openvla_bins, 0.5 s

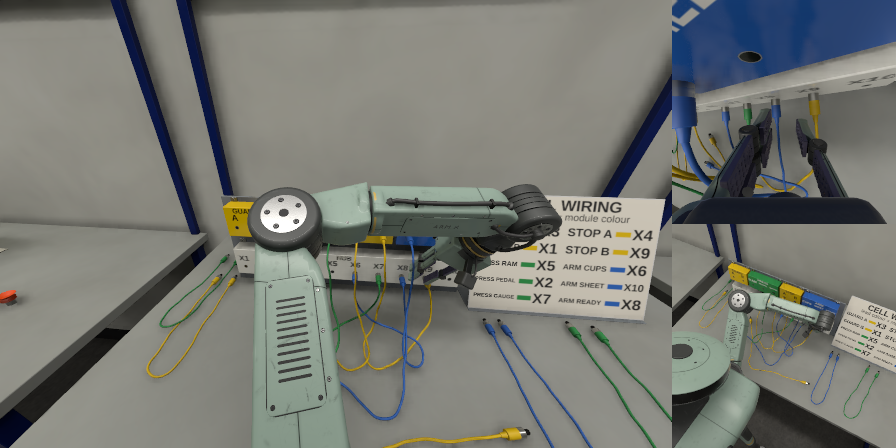R 207 120 535, -35 56 75, 88 48 6, 30. Base. Camera 482, 0 -89 -46

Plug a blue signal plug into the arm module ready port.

144 126 71 126 133 88 64 128 128 128
